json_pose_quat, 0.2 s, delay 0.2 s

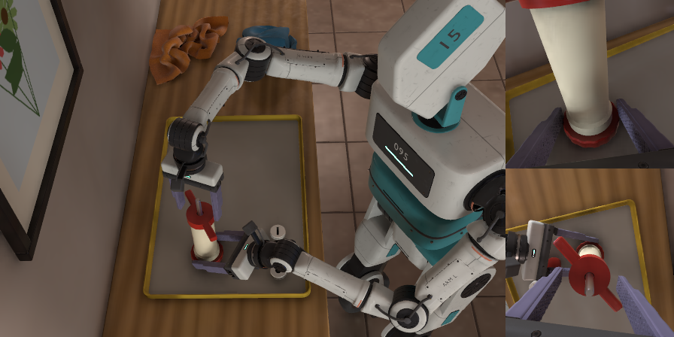R 564 -192 211, 0 0 -100, 63 -77 0, 86. L 564 -191 27, 49 -71 -50, -82 -57 0, 84. Base. Camera 825 652 1410, -28 -57 -77, -88 48 -4
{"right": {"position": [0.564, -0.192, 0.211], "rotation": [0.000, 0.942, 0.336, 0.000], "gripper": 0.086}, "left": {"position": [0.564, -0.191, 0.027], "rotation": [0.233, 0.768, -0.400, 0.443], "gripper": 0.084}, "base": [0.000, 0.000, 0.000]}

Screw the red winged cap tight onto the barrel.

{"right": {"position": [0.565, -0.192, 0.188], "rotation": [0.001, 0.695, 0.719, -0.001]}, "left": {"position": [0.564, -0.192, 0.025], "rotation": [0.232, 0.769, -0.400, 0.442], "gripper": 0.075}}
